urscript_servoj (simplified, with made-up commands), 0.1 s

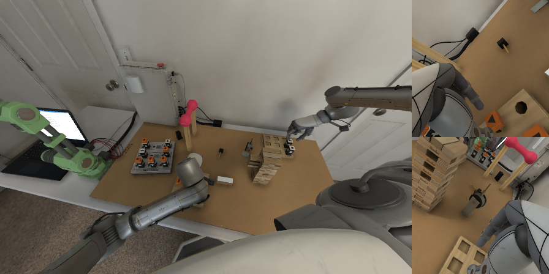R joints 39 100 -69 86 150 -54 -93, 441 -616 153, 0 1 -100, 48 88 1, 18, tips 15 27 134, 16 74 135, 7 46 80, -11 44 71. L joints 30 11 -70 116 -4 -96 46, 458 -75 89, 10 17 -98, -86 51 0, 18, tips 15 -27 134, 16 -74 135, 7 -47 80, -11 -44 71. Torso joints 754. Base. Head -18 48. Camera 129 -28 701, 64 -20 -74, -31 -95 0
right: servoj([0.6770, 1.7397, -1.2037, 1.5043, 2.6154, -0.9357, -1.6234])
right: rq_move(212)
right: set_thumb([0.015, 0.027, 0.134])
right: set_index([0.016, 0.074, 0.135])
right: set_middle([0.007, 0.046, 0.080])
right: set_ring([-0.011, 0.044, 0.071])
left: servoj([0.5203, 0.1882, -1.2185, 2.0218, -0.0648, -1.6822, 0.8055])
left: rq_move(212)
left: set_thumb([0.015, -0.027, 0.134])
left: set_index([0.016, -0.074, 0.135])
left: set_middle([0.007, -0.047, 0.080])
left: set_ring([-0.011, -0.044, 0.071])
set_torso([0.754])
set_base([0.000, 0.000, 0.0000])
set_head([-0.3138, 0.8363])

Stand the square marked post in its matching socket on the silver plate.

right: servoj([0.6340, 1.6672, -1.2269, 1.3628, 2.6547, -0.9566, -1.7253])
right: set_index([0.016, 0.073, 0.135])
right: set_middle([0.007, 0.046, 0.079])
left: set_thumb([0.014, -0.027, 0.134])
left: set_index([0.016, -0.075, 0.136])
left: set_ring([-0.011, -0.044, 0.072])
set_base([0.000, 0.000, -0.0001])
